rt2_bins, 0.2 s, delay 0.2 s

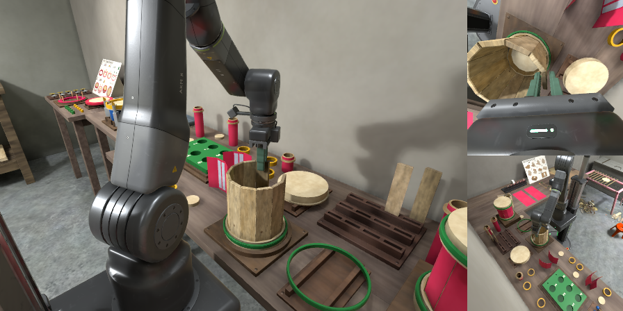R 450 87 1036, 0 -1 -100, 87 49 0, 17. Base. Camera -60 -371 1401, 59 67 -44, 74 -67 -2

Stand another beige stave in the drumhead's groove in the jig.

0 128 128 139 128 128 128 215 128 128 128
